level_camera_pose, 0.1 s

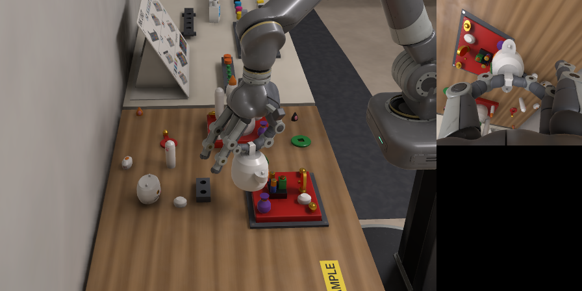R 71 726 1100, -5 100 -3, -89 -6 -45, 9, tips 0 -19 157, 30 100 175, 0 14 159, -30 98 175. Base. Camera 904, 0 54 84, 100 0 0
R518682525495600497411494455009t500500500i500500500m500500500r500500500 B500500500

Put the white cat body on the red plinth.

R528679531495600500401495484000t500516491i500499500m500474483r500497502
